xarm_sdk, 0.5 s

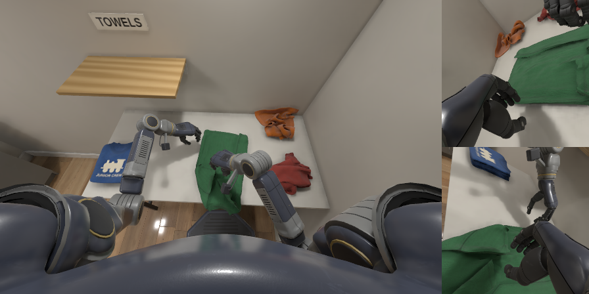R 326 5 104, 0 4 -100, 63 77 3, 32, tips 15 23 124, 21 70 126, 4 70 125, -13 71 122, -28 73 109. L 499 140 63, 6 -14 -99, -39 91 -15, 29, tips 15 -25 124, 21 -69 125, 4 -69 125, -12 -70 121, -27 -72 110. Base. Head 0 60. Camera 99 1 695, 50 0 -87, 0 -100 0
right.set_servo_cartesian([325.9, 4.7, 103.9, 178.4, -1.3, 140.7])
right.set_gripper_position(284)
right.move_thumb(14.8, 23.2, 124.3)
right.move_index(21.0, 70.3, 125.6)
right.move_middle(4.0, 70.3, 125.3)
right.move_ring(-12.8, 70.7, 121.5)
right.move_little(-27.8, 72.7, 109.4)
left.set_servo_cartesian([498.6, 140.2, 63.0, -171.5, 0.0, -156.6])
left.set_gripper_position(259)
left.move_thumb(15.2, -24.7, 123.9)
left.move_index(20.9, -68.9, 125.4)
left.move_middle(4.2, -69.2, 125.0)
left.move_ring(-12.3, -70.1, 121.2)
left.move_little(-27.4, -71.8, 109.6)
base.move(0.0, 0.0, 0.0)
head.move(-0.1, 59.9)

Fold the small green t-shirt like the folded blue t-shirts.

right.set_servo_cartesian([339.0, 67.8, 83.7, 179.9, -0.1, 158.1])
right.set_gripper_position(283)
right.move_thumb(14.7, 23.6, 124.0)
right.move_index(21.0, 70.3, 125.5)
right.move_middle(4.1, 69.9, 124.9)
right.move_ring(-12.8, 70.8, 121.5)
right.move_little(-27.3, 72.1, 109.6)
left.set_servo_cartesian([528.4, 108.9, 44.3, -171.0, 0.2, -162.6])
left.set_gripper_position(262)
left.move_thumb(15.3, -24.3, 124.0)
left.move_index(20.9, -68.8, 125.4)
left.move_middle(4.2, -69.6, 125.0)
left.move_ring(-12.3, -70.1, 121.3)
left.move_little(-27.4, -71.4, 109.6)
base.move(0.1, 0.1, 0.0)
head.move(-0.2, 59.8)
